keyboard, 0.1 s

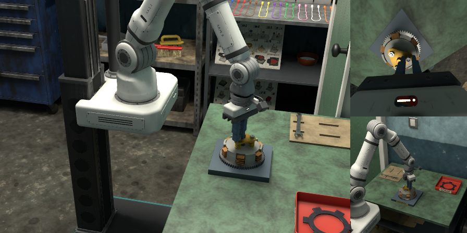R 202 778 1265, 0 100 0, -77 0 -64, 16. Base. Camera 890, 0 49 87, 100 -1 0

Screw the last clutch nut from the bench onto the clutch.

> x16
